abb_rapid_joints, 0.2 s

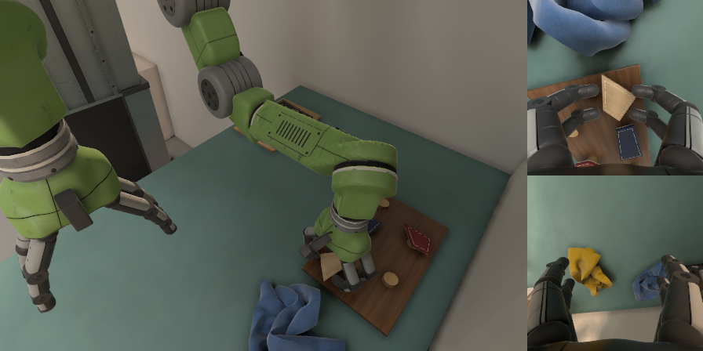R joints -15 -50 93 75 106 164 31, 370 -117 225, 0 0 -100, 0 100 0, 126, tips 18 -74 147, 18 74 147, -18 74 147, -18 -74 147. L joints -2 11 11 77 138 122 131, 517 184 21, 0 0 -100, -99 16 0, 41, tips 19 28 130, 18 -29 130, -18 -28 131, -18 28 131. Torso joints 805. Base. Camera 639 -101 546, -53 47 -71, 66 75 0
T_ROB_R: MoveAbsJ [-15.5,-49.8,93.2,74.7,105.8,163.9,31.3], vmax, fine, tool0;
T_ROB_R: g_MoveTo 126.1;
T_ROB_R: Set_thumb [18.4,-73.8,146.7];
T_ROB_R: Set_index [18.4,73.6,146.7];
T_ROB_R: Set_middle [-18.4,73.6,146.7];
T_ROB_R: Set_ring [-18.4,-73.6,146.7];
T_ROB_L: MoveAbsJ [-1.8,11.1,10.6,76.8,138.0,122.0,130.8], vmax, fine, tool0;
T_ROB_L: g_MoveTo 40.7;
T_ROB_L: Set_thumb [18.9,28.2,130.4];
T_ROB_L: Set_index [18.4,-28.5,130.4];
T_ROB_L: Set_middle [-18.4,-28.4,130.6];
T_ROB_L: Set_ring [-18.4,28.1,130.7];
Set_torso [805.1];
Set_base [0.0,0.0,0.0];

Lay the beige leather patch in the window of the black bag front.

T_ROB_L: MoveAbsJ [-1.8,11.0,10.6,76.9,138.1,121.7,130.9], vmax, fine, tool0;
T_ROB_L: g_MoveTo 40.6;
T_ROB_L: Set_index [18.4,-28.6,130.3];
T_ROB_L: Set_middle [-18.4,-28.3,130.6];
T_ROB_L: Set_ring [-18.4,28.7,130.0];
Set_base [0.1,0.0,0.0];
